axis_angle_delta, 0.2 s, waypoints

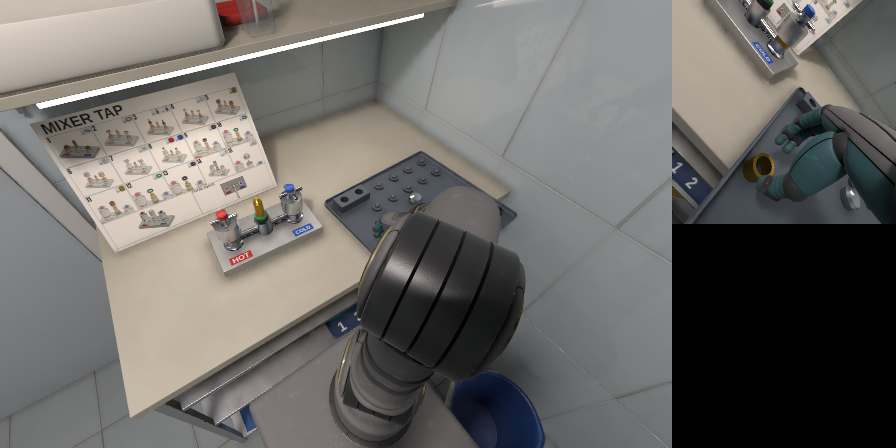R 265 -208 49, 0 0 -100, 100 8 0, 38, tips 13 14 104, 20 65 105, 5 65 106. Base. Head -34 50. Camera 2 115 592, 53 -36 -76, -56 -83 0

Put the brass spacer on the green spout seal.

position: -0.1 0.1 -2.1; rotation: 0.43 0.38 0.82 0.4; gripper: 3.8; thumb: 0.0 -0.1 0.0; index: 0.0 0.0 0.1; middle: 0.0 0.0 0.0
base: 0.0 0.0 0.0
head: -0.1 0.0
